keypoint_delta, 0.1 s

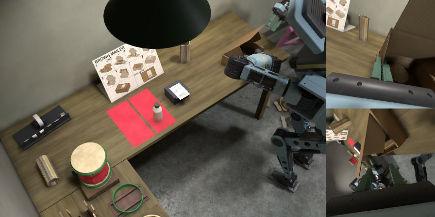R 575 1328 1540, -58 60 -56, 69 72 6, 44. L 393 1410 1389, -72 31 62, 65 -1 76, 2. Base. Camera 1531, -2 81 59, 100 3 0

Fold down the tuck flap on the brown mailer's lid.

R497507510497473490495475474 L500500500502500504497501497 B500500500
